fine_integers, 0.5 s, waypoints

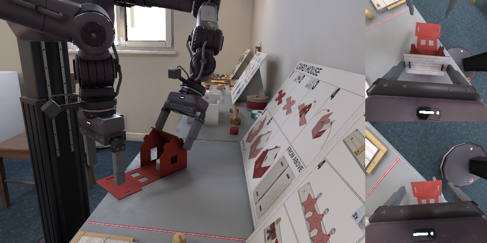R 419 -185 54, 0 1 -100, -98 20 0, 110. L 456 0 74, -10 -53 -84, -98 20 -1, 110. Base. Camera 838 -504 310, -54 79 -29, 82 57 1
41912,-18510,5443,-19848,24244,89,10975,45602,6,7397,16822,-20633,4991,11000,0,0,0

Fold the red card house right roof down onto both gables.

41891,-18740,5437,-19897,24290,-11,10975,45547,24,7445,16837,-20640,4978,10700,-1,-4,2
